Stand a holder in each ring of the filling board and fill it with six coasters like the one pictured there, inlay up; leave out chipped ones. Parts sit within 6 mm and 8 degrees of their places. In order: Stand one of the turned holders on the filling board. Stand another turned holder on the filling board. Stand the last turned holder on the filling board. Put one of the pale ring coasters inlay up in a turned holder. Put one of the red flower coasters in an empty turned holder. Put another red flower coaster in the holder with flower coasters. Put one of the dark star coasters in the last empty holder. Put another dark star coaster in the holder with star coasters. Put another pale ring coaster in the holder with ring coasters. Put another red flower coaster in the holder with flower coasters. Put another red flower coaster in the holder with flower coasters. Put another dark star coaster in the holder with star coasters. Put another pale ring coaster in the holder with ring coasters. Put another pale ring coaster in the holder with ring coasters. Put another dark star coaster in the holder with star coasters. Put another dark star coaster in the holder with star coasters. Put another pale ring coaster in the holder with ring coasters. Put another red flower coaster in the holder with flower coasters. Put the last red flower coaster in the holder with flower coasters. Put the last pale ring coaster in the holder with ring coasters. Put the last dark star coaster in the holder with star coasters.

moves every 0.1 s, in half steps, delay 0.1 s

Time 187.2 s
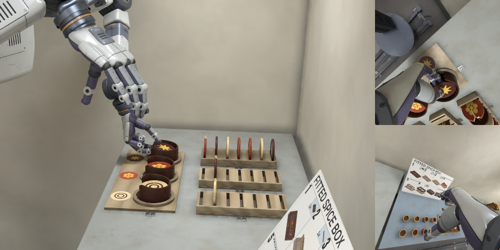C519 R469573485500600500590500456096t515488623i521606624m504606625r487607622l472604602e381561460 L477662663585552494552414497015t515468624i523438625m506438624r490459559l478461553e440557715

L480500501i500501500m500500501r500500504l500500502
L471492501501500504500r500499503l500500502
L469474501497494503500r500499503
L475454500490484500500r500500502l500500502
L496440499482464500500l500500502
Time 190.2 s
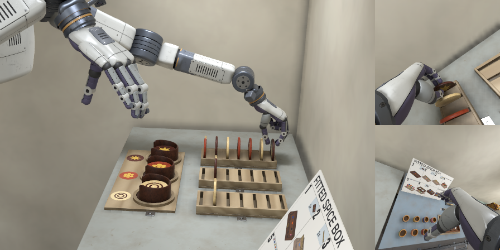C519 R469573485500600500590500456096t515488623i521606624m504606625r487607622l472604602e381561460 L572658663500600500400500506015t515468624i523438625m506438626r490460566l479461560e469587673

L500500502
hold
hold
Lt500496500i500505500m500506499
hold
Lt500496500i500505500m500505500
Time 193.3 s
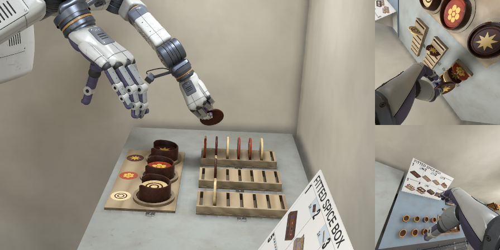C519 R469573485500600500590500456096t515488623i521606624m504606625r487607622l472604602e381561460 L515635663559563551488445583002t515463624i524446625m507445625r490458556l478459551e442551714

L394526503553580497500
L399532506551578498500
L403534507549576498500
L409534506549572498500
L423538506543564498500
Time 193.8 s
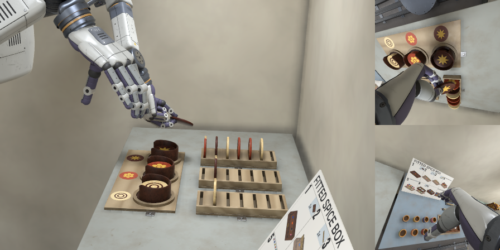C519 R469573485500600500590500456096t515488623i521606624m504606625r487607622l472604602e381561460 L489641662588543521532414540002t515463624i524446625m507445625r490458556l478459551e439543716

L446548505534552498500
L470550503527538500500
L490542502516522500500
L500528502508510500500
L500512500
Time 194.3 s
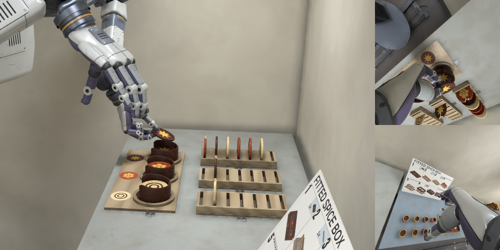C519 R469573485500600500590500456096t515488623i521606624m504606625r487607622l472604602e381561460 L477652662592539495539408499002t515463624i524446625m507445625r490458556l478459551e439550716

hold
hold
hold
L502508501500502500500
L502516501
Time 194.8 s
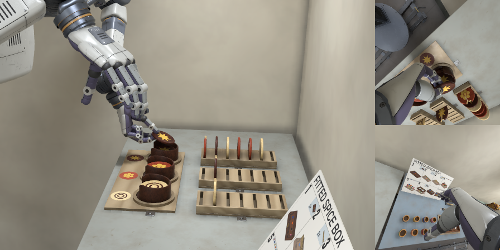C519 R469573485500600500590500456096t515488623i521606624m504606625r487607622l472604602e381561460 L476653662592539494539408497002t515463624i524446625m507445625r490458556l478459551e439552716

L502524501498502500500
L502524501498502500500
L502520501500502500500
L502512500
hold
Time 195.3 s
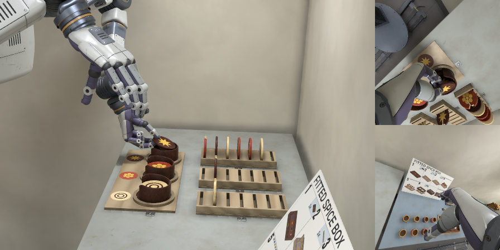C519 R469573485500600500590500456096t515488623i521606624m504606625r487607622l472604602e381561460 L477658663592539492539408497002t515463624i524446625m507445625r490458556l478459551e440556715

L502500500
hold
Li499507498m499508496r500499500l500499500
hold
L500500500500500502500t501493498i499504499m499504498
L500500500499500504500t499500500i499500500m500500501r500501500l500501500
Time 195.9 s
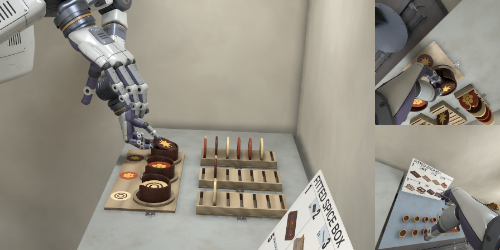C519 R469573485500600500590500456096t515488623i521606624m504606625r487607622l472604602e381561460 L478659663592539492539408497002t515463624i524446626m507445625r490457556l478458551e440556715

L500502500500500508500t500502500i499498500m500498500
L500504500501500512500t500504500i500496500m501496500
L502504500502500516500t500504499i500495499m500495499
L502504500502500518500t500503500
L500502500502500516500t500501500
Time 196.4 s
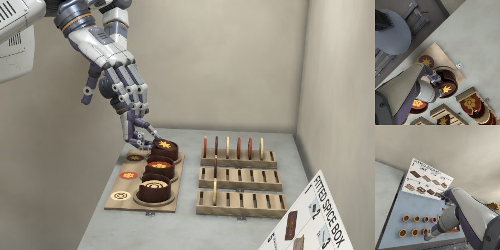C519 R469573485500600500590500456096t515488623i521606624m504606625r487607622l472604602e381561460 L477660663588547492547412496010t515467624i523442626m507441625r490458556l478459551e440555715

L492502500501500514500t500499500
L484500502500500510500
L474498502
L470486503498498500500
L469468501496490501500
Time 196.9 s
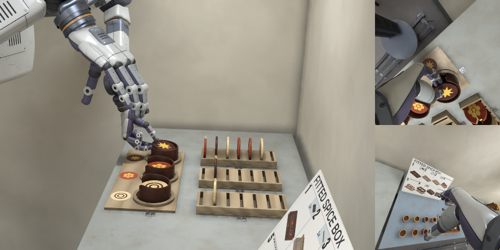C519 R469573485500600500590500456096t515488623i521606624m504606625r487607622l472604602e381561460 L474660663583556493556417495012t515467624i523439625m507439625r490458556l478459551e440553716

L484452500488476501500t500501500i500499500m500499500r500502502l501501503
L505444497476456502500r500501506
L536448495466436502500r500501505l501502504
L569456495459422502500l501501505
L593462494455414503500r500500502
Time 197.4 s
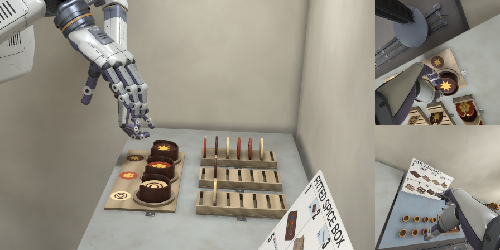C519 R469573485500600500590500456096t515488623i521606624m504606625r487607622l472604602e381561460 L473649663582557508554419525014t515468624i523439625m507438625r490460561l479460554e438542716

L606466495451410504500r500500502
L612470495451410504500r500500502l500500502
L614476497451410504500r500500502
L619484498451410502500r500500502
L621490499451410502500r500500502
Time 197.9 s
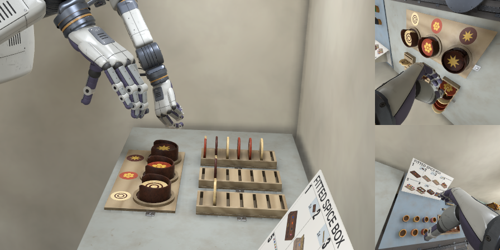C519 R469573485500600500590500456096t515488623i521606624m504606625r487607622l472604602e381561460 L499641663559571540510445583014t515468624i523439625m507438625r490460564l479461559e439543716

L624496501453410503500
L622498503453410503500
L620502503453412503500e537566468
L618506504455412503500e543566458
L614510505457416502500
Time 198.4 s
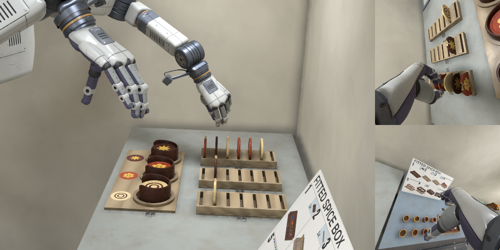C519 R469573485500600500590500456096t515488623i521606624m504606625r487607622l472604602e381561460 L529641664522590538441481578014t515468624i523439625m507438625r490460566l479461560e446560711

L611514506457416502500
L605518507461422501500
L596522507463428501500
L574532507473444500500
L544544504484464500500
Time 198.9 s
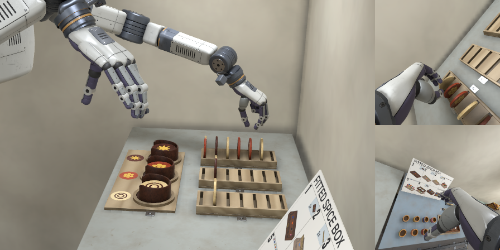C519 R469573485500600500590500456096t515488623i521606624m504606625r487607622l472604602e381561460 L556644664501600508403499523014t515468624i523439625m507438625r490460566l479461560e458576696

L519550502494484499500
L505552503
L500544502
L498532500
L500518500
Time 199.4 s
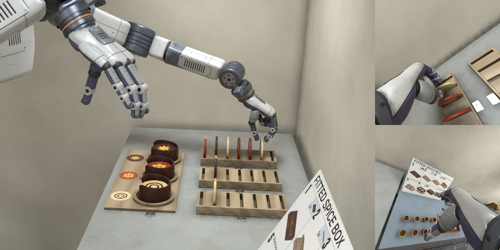C519 R469573485500600500590500456096t515488623i521606624m504606625r487607622l472604602e381561460 L563655664500600499400500506014t515468624i523439625m507438625r490460566l479461560e462584686

hold
hold
hold
Lt500497500i500504500m500505500
hold
Lt500497501i500504500m500505500
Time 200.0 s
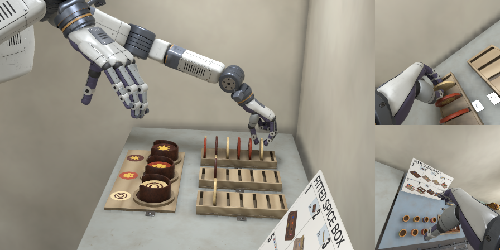C519 R469573485500600500590500456096t515488623i521606624m504606625r487607622l472604602e381561460 L563658664500600500400500506013t515467624i523439625m507439625r490460566l479461560e462585685

Lt500497501i500504500m500505500
Lt500497500i500504500m500505500
Lt500497500i500505500m499501500
Lt500499499i500505500
Lt501493498i500501499m499504498
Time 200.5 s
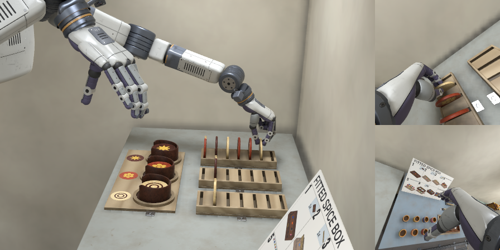C519 R469573485500600500590500456096t515488623i521606624m504606625r487607622l472604602e380561460 L563658664500600500400500506004t515465625i524445626m507445626r490460566l479461560e462585685

Lt501487496i499503498m500507497r500500497l500500498
Lt502483495i498505497m500508497l501500497
L500494500r500500497
L500480500i498507497m499508496r500500497l501499497
L500450500t501486495
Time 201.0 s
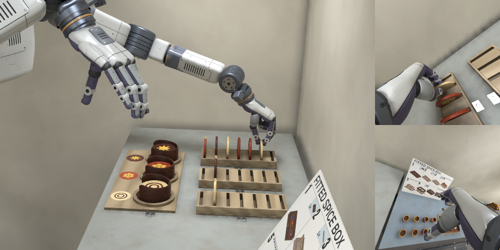C519 R469573485500600500590500456096t515488623i521606624m504606625r487607622l472604602e380561460 L563658664500600500400500506002t515463624i523445625m507445626r491460563l479461557e462585686

L498414500r500500497l500500498
L487398491501500496500r500500497l500500498e487450548
L466408478500500490500
L438438458500500482500r499499498l500499498
L411470438499498471500
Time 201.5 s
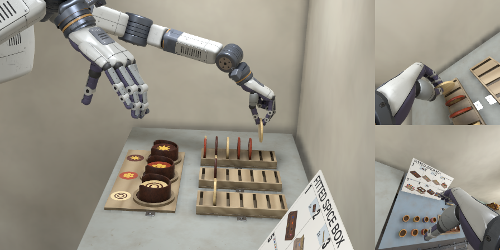C519 R469573485500600500590500456096t515488623i521606624m504606625r487607622l472604602e381561460 L560638662504600500400504506002t515463624i523445625m506446625r491460559l479460554e459575696

L390496420497500464500
L380504412497502462500r500499498l500499499
L379506410497502462500
L382506412496500460500
L383508411494500460500r500498499l500499499
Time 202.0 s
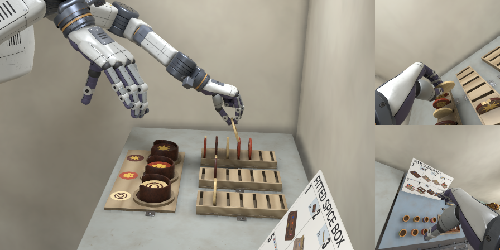C519 R469573485500600500590500456096t515488623i521606624m504606625r487607622l472604602e381561460 L534634643534594500406534506002t515463624i523445625m506446625r490459557l478459552e446572708

L384508413496500460500e470582479
L384510413497500462500e465598465
L382514412496500460500e456612453
L384522415498498459500e444618442
L384532415498498459500e437616429
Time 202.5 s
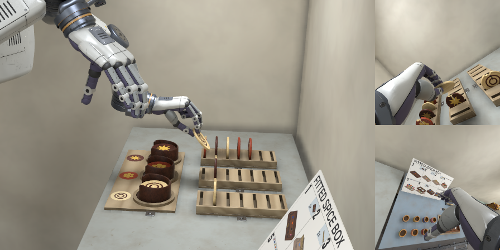C519 R469573485500600500590500456096t515488623i521606624m504606625r487607622l472604602e381561460 L505635621565576496424565505002t515463624i523445625m506446625r490457556l478458551e437593702

L387540417498500459500e435606421
L391546418499500461500e436594415
L406550428499500463500e445576419
L431556447499500469500
L459554469499502478500
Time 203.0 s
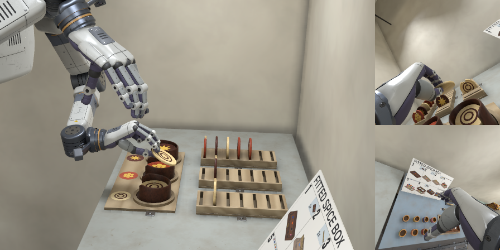C519 R469573485500600500590500456096t515488623i521606624m504606625r487607622l472604602e381561460 L478644600587549496451587503002t515463624i523445625m506446625r490457556l478458551e421618683

L484542485499500488500
L497528497
L502512500500500500500
L500504502
hold
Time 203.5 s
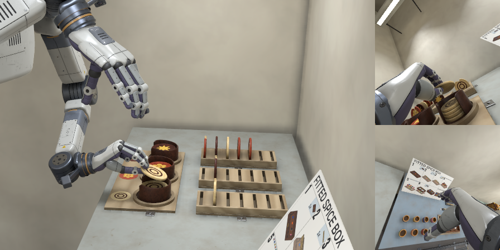C519 R469573485500600500590500456096t515488623i521606624m504606625r487607622l472604602e381561460 L473653596592539495461592502002t515463624i523445625m506446625r490457556l478458551e417623675

hold
L500508500502500500500
L502516500504502499500
L501522498
L504524499502502500500
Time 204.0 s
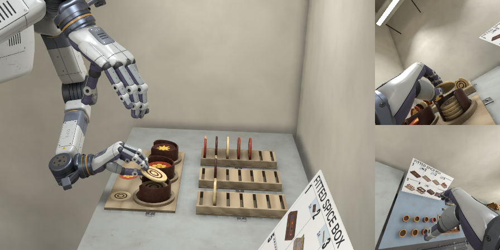C519 R469573485500600500590500456096t515488623i521606624m504606625r487607622l472604602e381561460 L473655596592539495461592503002t515463624i523445625m506446625r490457556l478458551e417623674

L504520499
L504512499
hold
hold
L500500500
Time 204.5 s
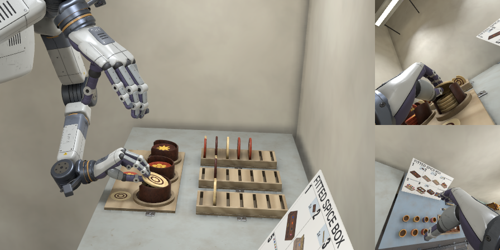C519 R469573485500600500590500456096t515488623i521606624m504606625r487607622l472604602e381561460 L474659596592539494461592505002t515463624i523445625m506446625r490457556l478458551e417624673

Lt500486495i499506498
hold
Lt500493498i500503499m500504498
L500502500500500502500t501500500i500501500m500501500
L500502500501500506500t500502500i500498500m500498500
L500504500500500510500t500504500i500496500m500496500
L500504500500500510500t500505500i500494500m500492500r500501502l500501501
L500506500500500510500m500494500r500504503l501502505
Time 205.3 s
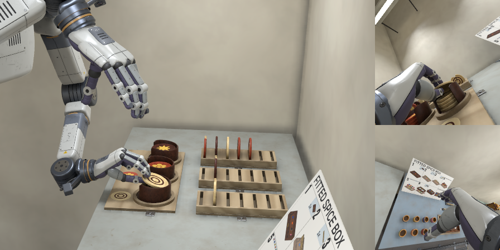C519 R469573485500600500590500456096t515488623i521606624m504606625r487607622l472604602e381561460 L474659596590542494458591505007t515466625i523443625m506444626r490457556l478458551e417624674

L496504501500500510500t500502500r500502506l500501503
L492504500500500510500r500501504l501502505
L482500502r500500503l500500503
L474496502501500504500r500500502
L470480503501500504500r500500502l500500502
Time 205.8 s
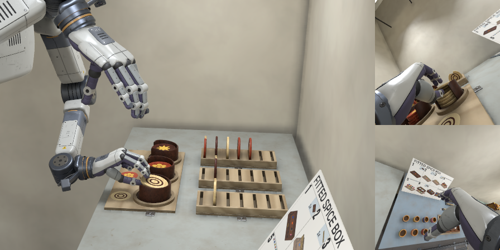C519 R469573485500600500590500456096t515488623i521606624m504606625r487607622l472604602e381561460 L472660596587550495451587505015t515468625i523438626m506438626r490460562l478460557e416623675

L476458504500500508500r500500502
L500442516502500516500t500499500r500500502e514476540
L535434535502498526500r500500502l501500501
L571440555502498533500r500500502
L596450571500500535500l500501501
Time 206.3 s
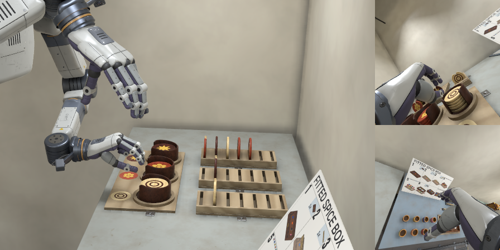C519 R469573485500600500590500456096t515488623i521606624m504606625r487607622l472604602e381561460 L470650599580560496441580506015t515469625i523438626m506438626r490460565l478460559e417619683

L609460582501500537500e571406581
L614466585501500537500e576392574
L614476585501500537500e567386564
L614488585502500534500e557386554
L614494587502498534500e549390541
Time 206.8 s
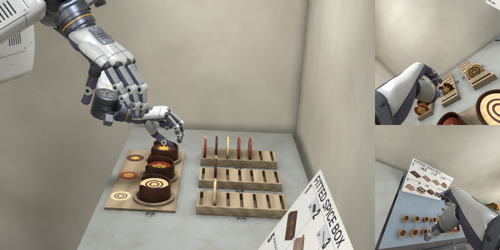C519 R469573485500600500590500456096t515488623i521606624m504606625r487607622l472604602e380561460 L496641620557582497418557507015t515468625i523438626m506438626r490460566l478461560e434595703

L614496587502498534500
L616500587500498535500
L617504589500498535500
L614508587500498535500
L614512587502498534500
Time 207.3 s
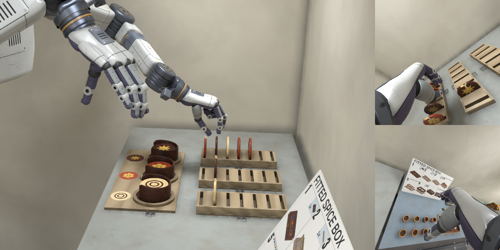C519 R469573485500600500590500456096t515488623i521606624m504606625r487607622l472604602e381561460 L525641642529596499405529507015t515468625i523438626m506438626r490460566l478461560e444573709

L611516582502500533500
L601522574501500531500
L578530557499500523500
L545542532499500515500
L518552514
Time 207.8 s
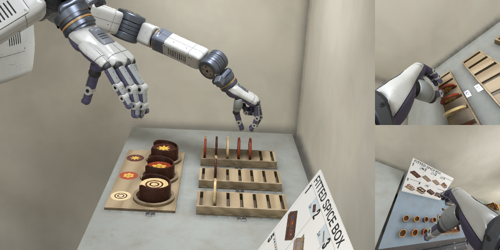C519 R469573485500600500590500456096t515488623i521606624m504606625r487607622l472604602e381561460 L551646663503600499400503506015t515468625i523438626m506438626r490460566l478461560e454576700

L503552505
L499544502
L498532500
L500518500
hold
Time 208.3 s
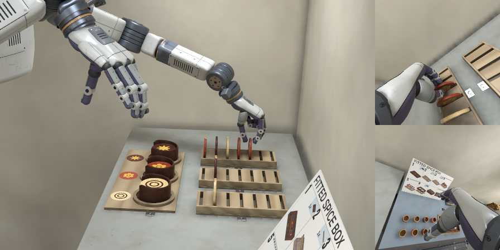C519 R469573485500600500590500456096t515488623i521606624m504606625r487607622l472604602e381561460 L554657664500600500400500506015t515468625i523438626m506438626r490460566l478461560e456582695

L500502500
hold
hold
Lt500494500i500506500m500506500
hold
Lt500494500i500506500m500506500
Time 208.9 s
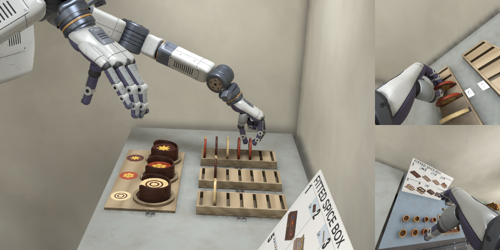C519 R469573485500600500590500456096t515488623i521606624m504606625r487607622l472604602e381561460 L554658665500600500400500506009t515466625i524441626m506441626r490460566l478461560e456582694

Lt500494500i500506500m500506500
Lt500498499i500502499m500501499
Lt500492497i499504498m500503498r500500499l501500499
Lt501486494i499505497m499505496r500500497l501500497
Lt502484494i498507497m499507497
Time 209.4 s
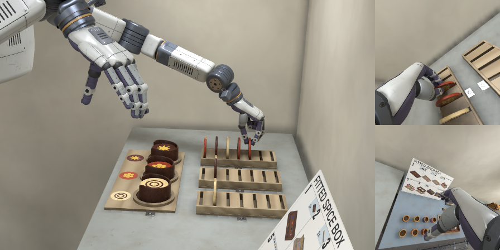C519 R469573485500600500590500456096t515488623i521606624m504606625r487607622l472604602e381561460 L554658665500600500400500506003t515463625i524445626m507444625r490460565l479461559e456582694

L500498500m499507497r500500497l501500497
L500486500r500500497l501499497
L500466500r500500497
L500432500r500500497l500500498e499462523
L496406499502502501500r500500497l500500498
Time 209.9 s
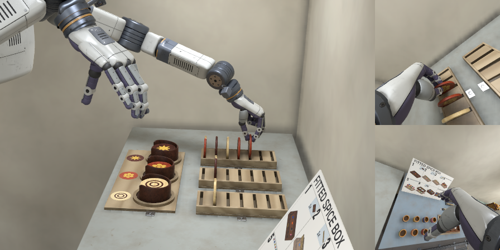C519 R469573485500600500590500456096t515488623i521606624m504606625r487607622l472604602e381561460 L554653665500600500400500506002t515462624i523444625m506444625r491460560l479460554e456581695

L484402492510514500500
L465418482518530500500
L441452469533552500500i499508497r499499498l500499499
L420482458547570499500
L408502451553580497500
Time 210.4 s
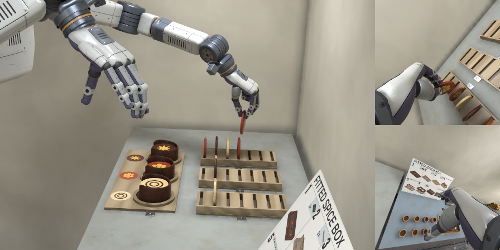C519 R469573485500600500590500456096t515488623i521606624m504606625r487607622l472604602e381561460 L542634659505597522408496539002t515462624i524445625m506444625r490459557l479460552e452567705

L406504451553582497500t501486495r500498499l500499499
L402508452555586499500
L400508454555584499500
L400508454555584499500
L401508456555582499500
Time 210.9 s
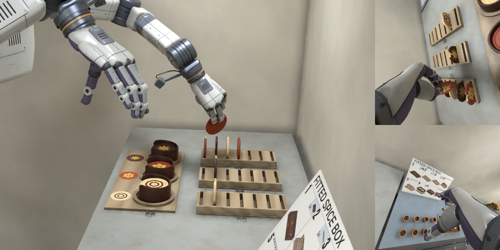C519 R469573485500600500590500456096t515488623i521606624m504606625r487607622l472604602e381561460 L521635649534580550451469581002t515462624i524445625m506444625r490458556l478459551e449563708

L401508458555582499500
L402510460553582497500
L405516464553582497500
L407522467553580499500
L414526468551578500500
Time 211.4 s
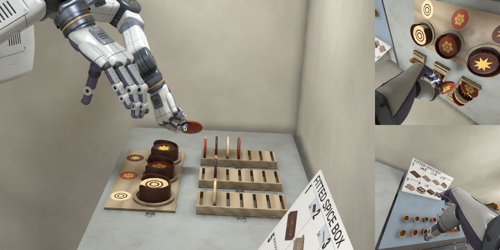C519 R469573485500600500590500456096t515488623i521606624m504606625r487607622l472604602e381561460 L497637639573553543509430571002t515462624i524445625m506444625r490458556l478459551e448565708

L418532469551576498500
L423534472549572496500e511542477
L426536475547570499500
L446542480539560499500
L465550490531546499500
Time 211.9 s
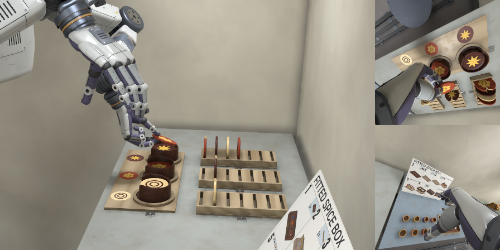C519 R469573485500600500590500456096t515488623i521606624m504606625r487607622l472604602e381561460 L477644630591540508538409518002t515462624i524445625m506444625r490458556l478459551e450575703

L485546498520528499500
L494536499513516501500
L500520500
hold
L500500500500500500500
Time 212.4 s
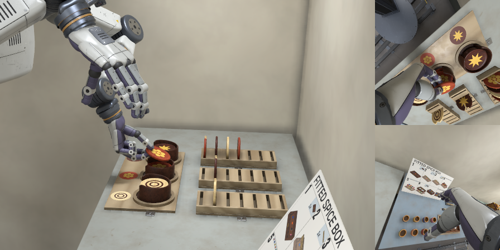C519 R469573485500600500590500456096t515488623i521606624m504606625r487607622l472604602e381561460 L474653629592539496539408498002t515462624i524445625m506444625r490458556l478459551e450581700

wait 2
L500508502500500498500
L500518502501502498500
L502526501503502497500
L502526501501502498500
L504520501
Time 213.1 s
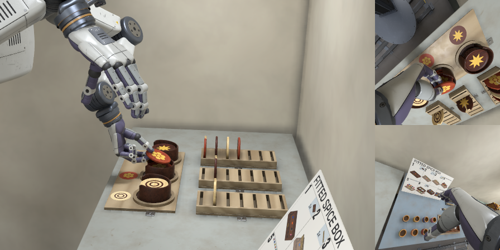C519 R469573485500600500590500456096t515488623i521606624m504606625r487607622l472604602e381561460 L474656629593538495538407496002t515462624i524445625m506444625r490458556l478459551e450583700

L502512500500500498500
hold
L500502500
hold
hold
hold
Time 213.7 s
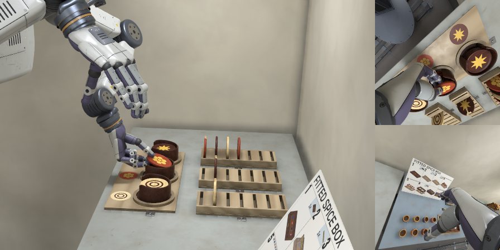C519 R469573485500600500590500456096t515488623i521606624m504606625r487607622l472604602e381561460 L475659629593536495536407496002t515462624i524445625m506444625r490458556l478459551e450584699

L500500500501500504500t501493498i499504499m500504498
L500500500502500508500t501500500i500501500m500501500
L502500500501500512500t500502500i500498500m500498500
L502502500500500516500t500504500i500496500m500495500
L502502500500500518500t500505500i500494500m500494500r500501502l500501501
L502502500501500520500t500504500m500495500r500503503l501503503
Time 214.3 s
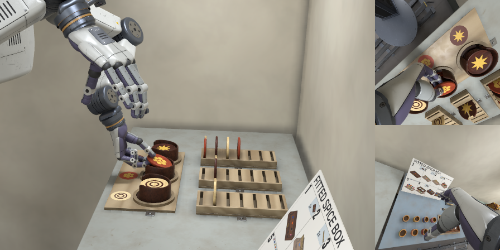C519 R469573485500600500590500456096t515488623i521606624m504606625r487607622l472604602e381561460 L475660629590544495544410496007t515464624i524442626m506442625r490458556l478459551e451583699

L498502499500500516500m500496500r500501506l500502505
L490502500501500514500r500501504l500501503
L480500501r500500503l500500502
L472494503499500504500r500500502l501500502
L467478502496494501500m500501500r500500502
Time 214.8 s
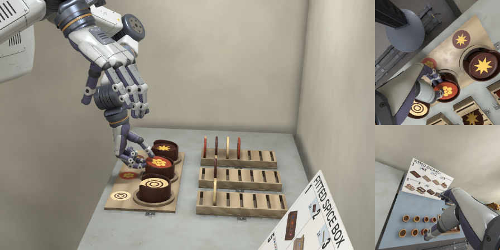C519 R469573485500600500590500456096t515488623i521606624m504606625r487607622l472604602e381561460 L473660629583555495555417495016t515468624i524438626m506437625r490460562l478461556e452580700

L476458502492484500500r500500502
L492448502482466500500r500500502l500500502
L514446507472446503500m500501500r500500502
L543452514464428503500
L568458525457418502500l500500501
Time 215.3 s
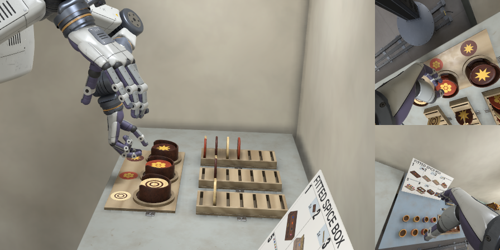C519 R469573485500600500590500456096t515488623i521606624m504606625r487607622l472604602e381561460 L469651630582557507555418518015t515468624i524438626m506438625r490460565l479461559e450576703

L584464531453412501500
L593466535451410502500
L596472538453408501500
L598478540453408501500
L601488541451410502500
